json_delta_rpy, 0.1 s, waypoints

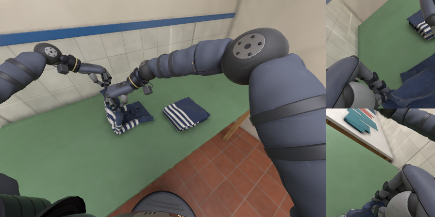R 433 257 178, -15 31 -94, -40 85 34, 0, tips 13 34 124, 21 49 125, 3 49 126, -13 47 122, -27 49 109. L 569 362 198, 10 -10 -99, -68 72 -14, 0, tips 12 -43 123, 21 -53 126, 5 -55 124, -13 -48 121, -28 -50 109. Head 7 46. Camera 130 10 521, 69 8 -72, 12 -99 0

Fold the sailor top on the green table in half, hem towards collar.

{"right": {"position": {"x": -1.7, "y": 2.4, "z": -0.2}, "rotation": {"roll": 0.0, "pitch": 0.0, "yaw": 0.8}, "thumb": {"thumb_x": 5.5, "thumb_y": 33.0, "thumb_z": -15.0}, "index": {"index_x": -2.8, "index_y": -19.2, "index_z": -9.5}, "middle": {"middle_x": 2.1, "middle_y": -10.3, "middle_z": -5.8}, "ring": {"ring_x": 0.0, "ring_y": 0.2, "ring_z": 0.0}, "little": {"little_x": -0.5, "little_y": -0.3, "little_z": -0.2}}, "left": {"position": {"x": -1.6, "y": 3.7, "z": -0.3}, "rotation": {"roll": 0.0, "pitch": 0.0, "yaw": -0.8}, "thumb": {"thumb_x": 7.1, "thumb_y": -28.7, "thumb_z": -15.1}, "index": {"index_x": -3.0, "index_y": 22.7, "index_z": -10.5}, "middle": {"middle_x": 0.2, "middle_y": 4.7, "middle_z": -2.3}, "ring": {"ring_x": 0.0, "ring_y": -0.8, "ring_z": 0.0}, "little": {"little_x": 0.2, "little_y": -0.8, "little_z": 0.0}}, "head": {"pan": 0.0, "tilt": -0.5}}
